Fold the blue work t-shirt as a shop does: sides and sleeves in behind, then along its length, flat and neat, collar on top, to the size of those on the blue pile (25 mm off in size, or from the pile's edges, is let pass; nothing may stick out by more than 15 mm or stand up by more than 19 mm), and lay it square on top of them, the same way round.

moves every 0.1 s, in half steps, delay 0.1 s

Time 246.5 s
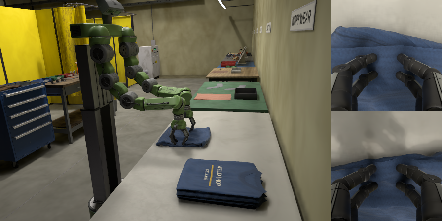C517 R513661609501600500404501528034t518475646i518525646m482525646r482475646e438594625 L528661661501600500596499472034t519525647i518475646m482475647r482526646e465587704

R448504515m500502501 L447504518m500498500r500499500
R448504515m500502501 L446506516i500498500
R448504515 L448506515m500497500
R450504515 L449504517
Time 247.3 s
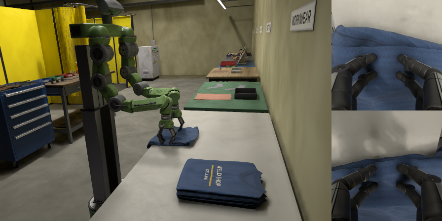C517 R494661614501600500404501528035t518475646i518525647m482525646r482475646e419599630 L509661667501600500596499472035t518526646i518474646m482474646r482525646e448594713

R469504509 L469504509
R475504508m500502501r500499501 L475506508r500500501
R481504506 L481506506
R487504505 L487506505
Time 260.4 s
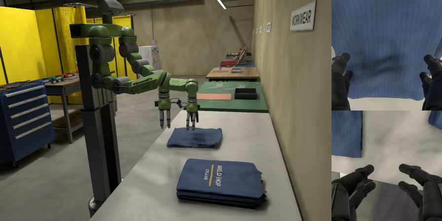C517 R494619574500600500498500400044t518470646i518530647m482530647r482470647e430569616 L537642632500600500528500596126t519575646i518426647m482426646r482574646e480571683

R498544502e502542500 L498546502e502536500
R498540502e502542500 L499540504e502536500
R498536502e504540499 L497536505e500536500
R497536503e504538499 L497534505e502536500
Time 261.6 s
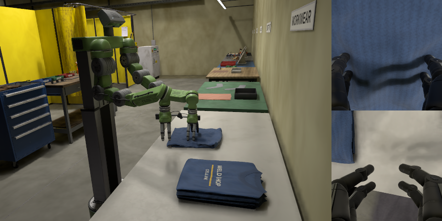C517 R494637574500600500498500400044t518470646i518530647m482530647r482470647e430587616 L537660632500600500528500596126t519575646i518426647m482426646r482574646e480588683

L498502502
hold
L498502502
L497502503
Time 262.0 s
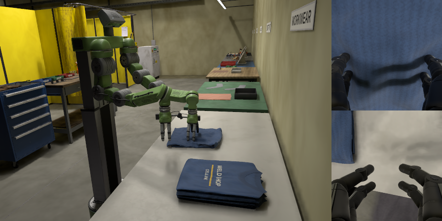C517 R494637574500600500498500400044t518470646i518530647m482530647r482470647e430587616 L537660632500600500528500596126t519575646i518426646m482425646r482574646e480588683

L497504503
Li500501501
Lm500501501
L499502504t499499501
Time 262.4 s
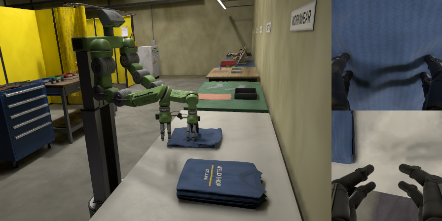C517 R494637574500600500498500400044t518470646i518530647m482530647r482470647e430587616 L537661632500600500528500596126t519575646i518425646m482425646r482574646e480588683

L499504504500502498500
L498502502500504498500
L497502503500510500500
L497504503500516500500i500502501r500499501
L497504503500524500500
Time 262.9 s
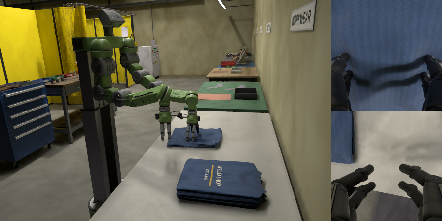C517 R494637574500600500498500400044t518470646i518530647m482530647r482470647e430587616 L537661632500600500531500595126t518574647i518425647m482426647r482574646e479589683

L496504501500530500500t500499500
L494504501500536500500
L494504501500540500500i500503501m500501500
L495504503502542500500r500498501
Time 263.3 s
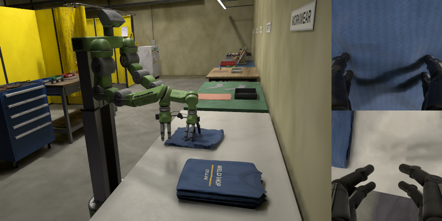C517 R494637574500600500498500400044t518470646i518530647m482530647r482470647e430587616 L537661632500600500549500587126t518574647i518425647m482426647r482575646e479589683

L494504501502544500500
L494504501500544500500i500502500m500500499r500497500
L494504501500542500500r500497500
L495506503500542500500m500499499
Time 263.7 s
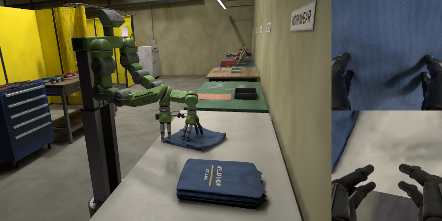C517 R494637574500600500498500400044t518470646i518530647m482530647r482470647e430587616 L536661631500600500573500568126t518574647i518426647m482427647r482575647e479588683

L493506504500542500500m500499500r500498501
L493504504502542500500m500499500
L494504501502542500500
L494506501500544500500t501500500i500502501
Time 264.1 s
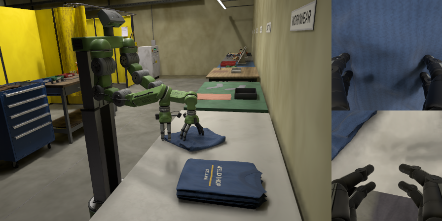C517 R494637574500600500498500400044t518470646i518530647m482530647r482470647e430587616 L536661631501600500589500545126t518574647i518426646m482426646r482574646e479588683

L494506501500544502500
L495506503500542502500t500501500
L495506503500542500500
L494506501500544500500m500500501
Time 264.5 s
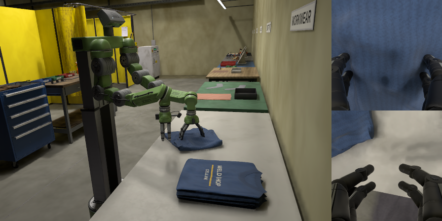C517 R494637574500600500498500400044t518470646i518530647m482530647r482470647e430587616 L535661630500600500599500516126t519574646i518426646m482426646r482574646e479587682

L494504501500544500500i500503502
L494504501500542500500
L495504503500542500500
L495506503502542500500t500499500
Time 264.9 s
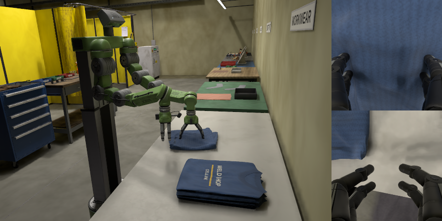C517 R494637574500600500498500400044t518470646i518530647m482530647r482470647e430587616 L535661630500600500599500487126t519575647i518425647m482425647r482574646e478587682

L493506504502542500500
L492504502500544500500m500501500
L494504501500544500500
L495504503500544500500t499500501i500503501r500498502
